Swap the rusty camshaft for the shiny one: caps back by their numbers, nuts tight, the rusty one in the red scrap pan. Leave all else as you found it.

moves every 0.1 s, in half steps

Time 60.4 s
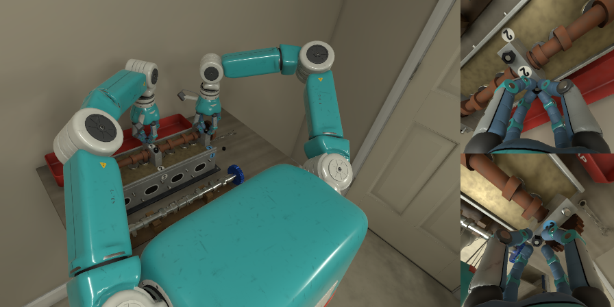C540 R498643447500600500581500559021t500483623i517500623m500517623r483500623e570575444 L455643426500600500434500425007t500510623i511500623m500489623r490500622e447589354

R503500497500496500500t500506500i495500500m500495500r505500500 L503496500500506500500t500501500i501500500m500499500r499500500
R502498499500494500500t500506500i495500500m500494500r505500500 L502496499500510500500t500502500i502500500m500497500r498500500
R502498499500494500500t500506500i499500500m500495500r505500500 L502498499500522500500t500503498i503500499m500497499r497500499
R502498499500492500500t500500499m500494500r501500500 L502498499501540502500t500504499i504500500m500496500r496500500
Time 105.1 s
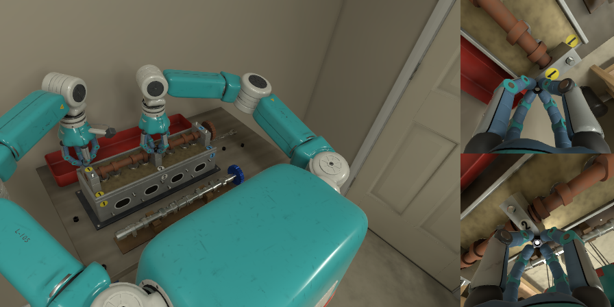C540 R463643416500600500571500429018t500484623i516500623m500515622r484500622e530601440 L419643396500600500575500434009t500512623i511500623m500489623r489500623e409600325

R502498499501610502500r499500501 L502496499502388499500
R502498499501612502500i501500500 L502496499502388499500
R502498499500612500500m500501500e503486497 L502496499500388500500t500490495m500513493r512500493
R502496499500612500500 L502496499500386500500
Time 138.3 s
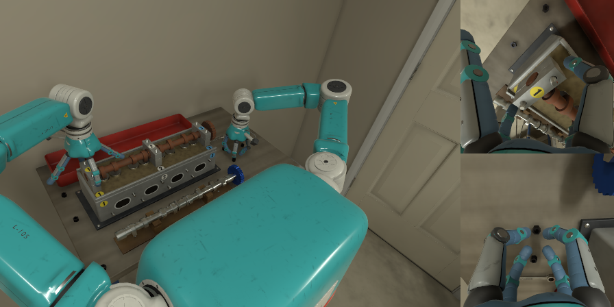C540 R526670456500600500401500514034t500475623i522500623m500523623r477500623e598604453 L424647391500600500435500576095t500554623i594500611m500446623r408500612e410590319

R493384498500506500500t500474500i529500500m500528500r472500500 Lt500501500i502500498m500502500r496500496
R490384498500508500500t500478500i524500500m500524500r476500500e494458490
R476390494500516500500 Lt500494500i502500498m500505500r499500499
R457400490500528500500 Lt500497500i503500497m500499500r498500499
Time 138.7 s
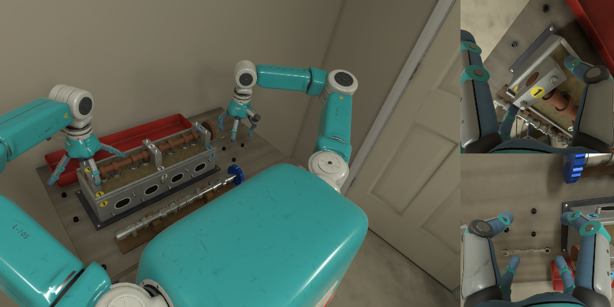C540 R523646456500600500402500521090t500448624i551500623m500551624r449500623e596595452 L424647390500600500435500576091t500554623i593500611m500450623r405500609e410590319

R429428488500546500500 Lt500497500i503500498m500504500r500500501
R406458486500560500500 Lm500497500r499500500
R396478484500566500500 Li503500497
R402490484500564500500e404484493
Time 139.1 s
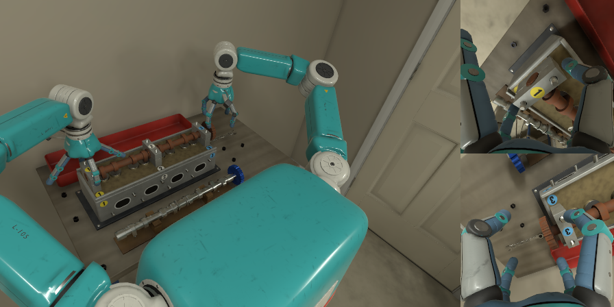C540 R505636454500600499419501558095t500446623i554500623m500554623r446500623e577591452 L424647391500600500435500576088t500551623i595500610m500450623r404500609e410590319

R430502489501546502500
R462508493501528502500
R486506496
hold
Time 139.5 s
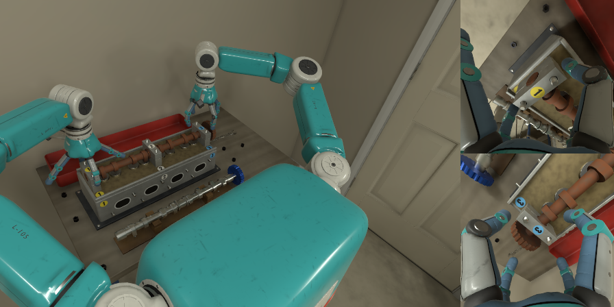C540 R494637452500600499435501576095t500446623i554500623m500554623r446500623e566590451 L424647391500600500435500576089t500551623i596500608m500449623r405500610e410590319

hold
R502498499
Rr499500500
Rt500497500i506500500m500503500r493500500
Rt500491501i519500498m500509501r483500498
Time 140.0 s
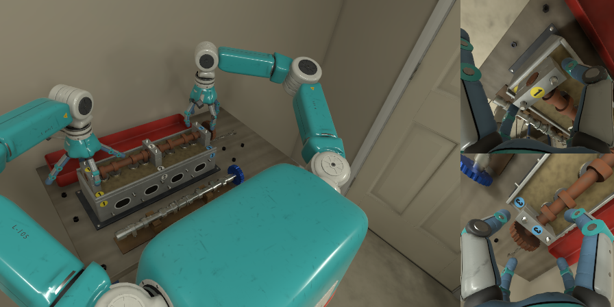C540 R494637452500600500435500576098t500444624i557500623m500555623r443500623e566590451 L424647390500600500435500576089t500551623i596500608m500449623r405500610e410590319

Rt500487501i530500493m500515501r468500492
Rt500485500i533500488m500515500r468500489
Rt500490499i525500488m500510499r477500489
Ri515500490r489500492
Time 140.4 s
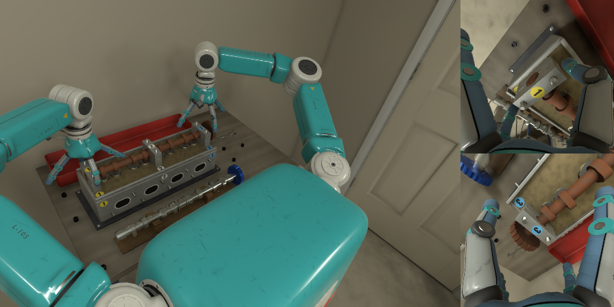C540 R494637452500600500435500576126t500428624i592500612m500572624r409500613e566590451 L424647390500600500435500576089t500551623i596500608m500449623r405500610e410590319

Rr494500495
Rr498500498
Rt500504500m500496500r495500495 Lt500496500m500504500
Rt500512500m500488500 Lt500495500
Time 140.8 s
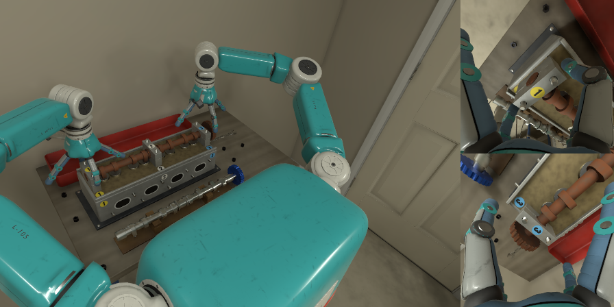C540 R494637452500600500435500576126t500430624i596500609m500570624r406500611e567590451 L424647390500600500435500576086t500549623i596500608m500450623r405500610e410590319

Lm500504500
Rt500510499m500490499 Lm500505500
Rt500507499m500490499 Lm500505500
Rt500506500m500496500 Lt500498500m500505500
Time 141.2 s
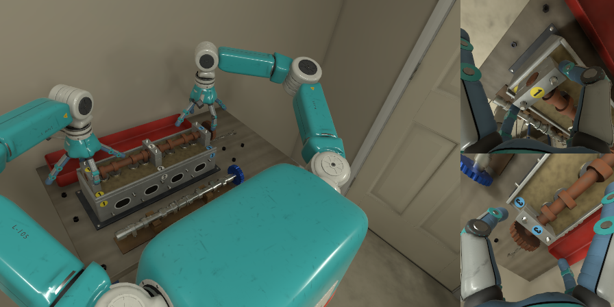C540 R494637452500600500435500576099t500443623i596500608m500556623r404500608e567590451 L424647390500600500435500576079t500547623i596500608m500455623r405500610e410590319

Rt500505500m500495500 Lt500496500m500505500
Rt500498501m500496501 Lt500499500m500501500
Rt500502501i498500502m500486500r501500501 Lt500493499i498500502m500511498r500500499
Rt500502500i501500500m500498500r499500500 Lt500486498i496500504m500522496r503500502
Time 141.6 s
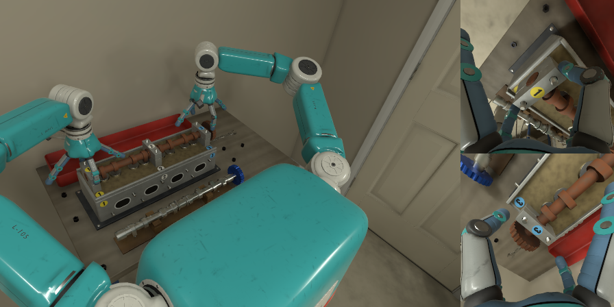C540 R494637452500600500435500576089t500445624i596500609m500548624r404500608e567590451 L424647390500600500435500576076t500545623i596500609m500456623r406500611e410590319

Rt500504499 Lt500481496i495500504m500528493r505500504
Li495500504r505500504
R502498499r501500501 L502494499t500479496i495500504m500528493r504500503
R502510499 L502482499t500480496i495500504
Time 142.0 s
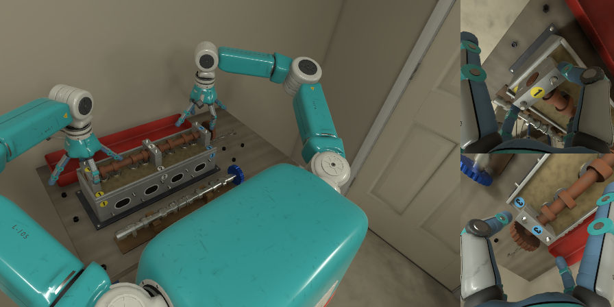C540 R494638452500600500435500576089t500448623i595500609m500551623r403500608e567590451 L424647390500600500435500576074t500545623i590500614m500457623r414500617e410590319

R500524497500498500500 L502468499i494500504r502500501
R500534497500496500500 L502450499500498500500
R502536496500496500500 L502438496i495500503
R503530497 L508442482500496500500i494500503r498500499
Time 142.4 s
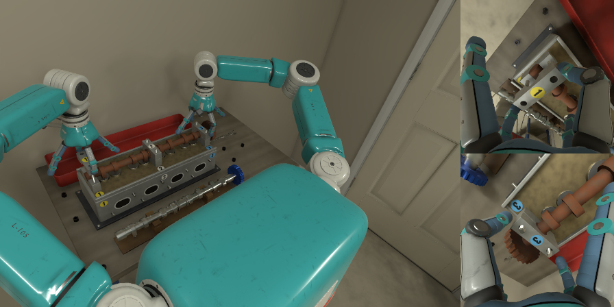C540 R494645452500600500433500574090t500448623i595500609m500551623r404500608e567593452 L424637390500600500434500575074t500545623i584500618m500457623r419500620e411587319

R502522499 L518454463500494500500
L532482430500488500500i495500503e489476441
L541514404500482500500i495500503e481484419
L543548403500482500500e476502423
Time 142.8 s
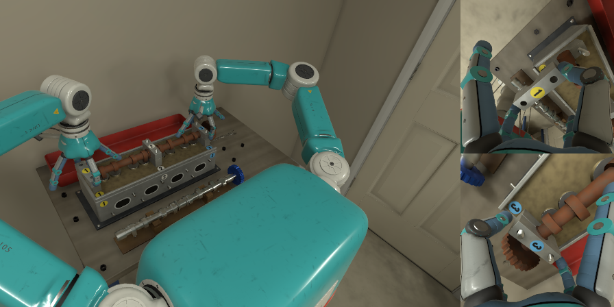C540 R494648452500600499433500574090t500448623i595500609m500551623r404500608e567594453 L431636374500600500427500568074t500545623i578500621m500457623r416500618e409582307

R502498499 L537574418500484500500e478516440
L531594431499486498500e479526457
L526604441499488498500e479532473
L519610457500492500500e481540493
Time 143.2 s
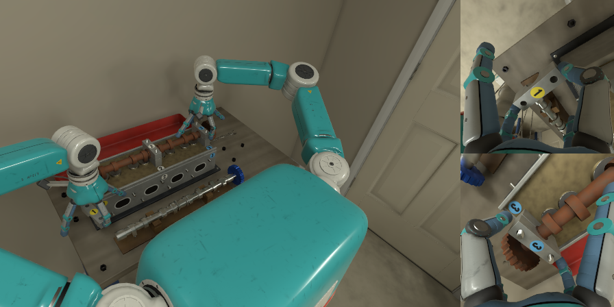C540 R494648452500600499433500574090t500448623i595500609m500551623r404500608e567595453 L437657360500600500420500560074t500545623i576500622m500457623r415500618e405587297

L512612474500496500500e482546510
L508598488e486544520
L503576495
L502550499
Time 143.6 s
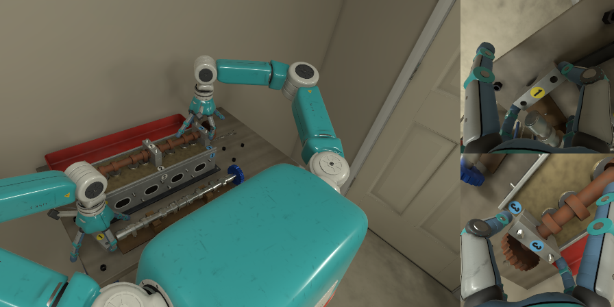C540 R494648452500600499433500574090t500448623i595500609m500551623r404500608e567594453 L438677357500600500420500560074t500545623i576500622m500457623r415500618e401596300

L502528499
L500510500
hold
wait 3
Rt500504500i501500499m500496500
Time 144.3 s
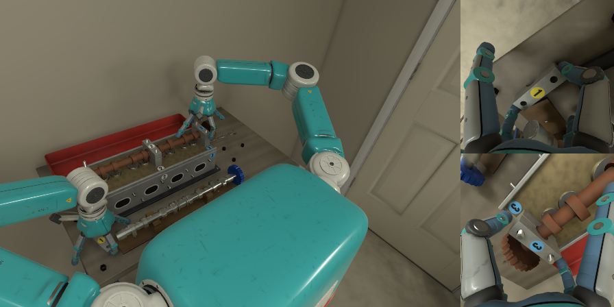C540 R494648452500600499433500574090t500448623i595500609m500551623r404500608e567594453 L438680358500600500420500560074t500545623i576500622m500457623r415500618e401598301

Rt500505500m500495500
hold
R502496499t500503500m500495500
Rm500495500
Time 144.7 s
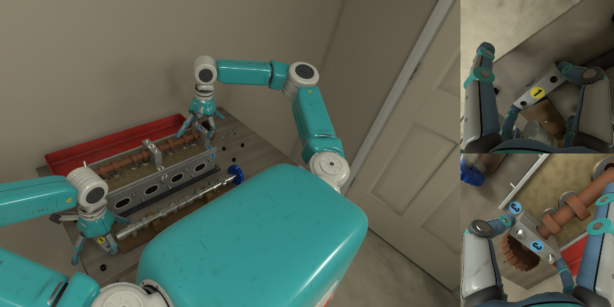C540 R494648452500600499433500574079t500453623i595500610m500545623r404500608e567594453 L438680358500600500420500560074t500545623i576500622m500457623r415500618e401598301

Rt500502500m500495500
Rt500504500m500500499
Rt500501500m500499500
Rt500508499i500500499m500488498r501500501
Rt500514498i498500502m500477496r504500503
R502494499t500519497i495500504m500471493r506500505
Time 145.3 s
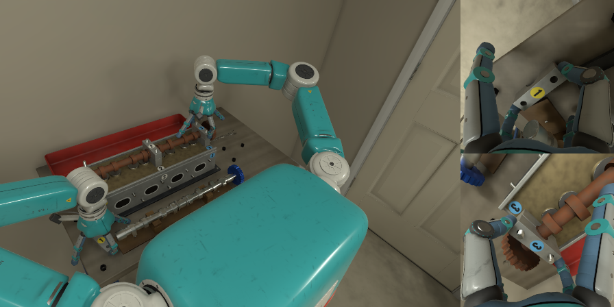C540 R494648452500600499433500574075t500455623i592500612m500544623r406500611e567594453 L438680358500600500420500560074t500545623i576500622m500457623r415500618e401598301

R502484499i495500504
R502468499t500520496i494500504m500472493r505500504
R500450497i495500504r505500504
R502438499500498500500i495500503r506500504e498472489
